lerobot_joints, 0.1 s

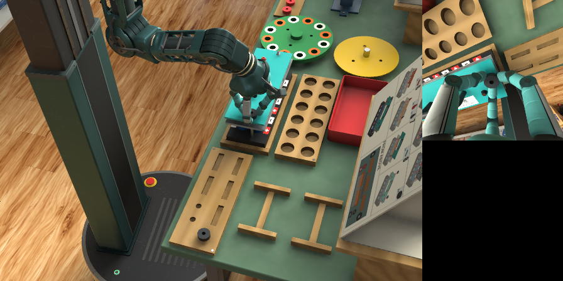R joints 20 -9 119 30 -83 134, 362 -42 119, -1 1 -100, -86 -51 1, 23, tips 0 -21 152, 16 9 152, -16 9 152. Torso joints 803. Base. Camera 563 -1014 1114, -21 64 -74, 97 22 -8
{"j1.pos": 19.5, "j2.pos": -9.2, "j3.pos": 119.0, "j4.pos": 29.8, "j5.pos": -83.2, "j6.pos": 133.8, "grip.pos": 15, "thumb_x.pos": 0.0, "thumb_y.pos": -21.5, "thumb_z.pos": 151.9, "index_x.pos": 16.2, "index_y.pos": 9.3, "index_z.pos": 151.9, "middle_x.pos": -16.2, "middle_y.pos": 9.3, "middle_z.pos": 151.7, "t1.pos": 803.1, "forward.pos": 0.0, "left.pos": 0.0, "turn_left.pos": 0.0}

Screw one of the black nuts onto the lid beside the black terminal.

{"j1.pos": 13.7, "j2.pos": -12.4, "j3.pos": 121.9, "j4.pos": 14.2, "j5.pos": -72.1, "j6.pos": 159.2, "grip.pos": 5, "thumb_x.pos": 0.0, "thumb_y.pos": -14.4, "thumb_z.pos": 148.9, "index_x.pos": 6.8, "index_y.pos": 4.4, "index_z.pos": 147.5, "middle_x.pos": -6.7, "middle_y.pos": 4.4, "middle_z.pos": 147.2, "t1.pos": 803.2, "forward.pos": 0.0, "left.pos": 0.0, "turn_left.pos": 0.0}
